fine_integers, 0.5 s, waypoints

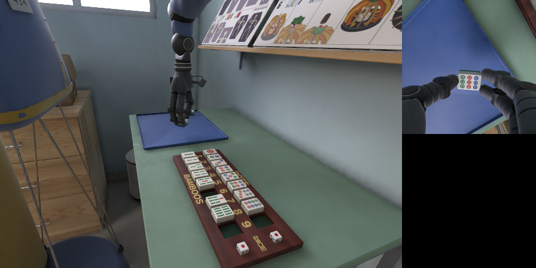R 543 79 880, 1 1 -100, -59 -81 -1, 36, tips 0 -29 177, 15 29 178, -15 29 178. Camera 405 -655 1141, 25 88 -40, 96 -26 3
54295,7918,88000,-29765,9757,-46,3572,0,-2911,17691,1517,2946,17838,-1517,2875,17803

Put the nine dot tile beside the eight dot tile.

57551,-12143,87994,-27590,15057,-77,2090,0,-2234,17523,1517,2443,17729,-1517,2309,17646
